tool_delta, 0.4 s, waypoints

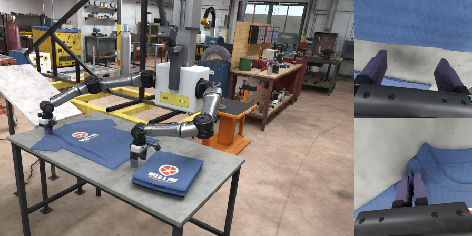R -785 747 1714, 0 100 -1, 48 1 88, 7. L -152 718 1346, 0 100 0, -35 0 -94, 87. Base. Camera 762, 2 32 95, 100 -7 0

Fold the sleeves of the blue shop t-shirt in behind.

R499501503500500500501 L462492495500500505493 B500500500
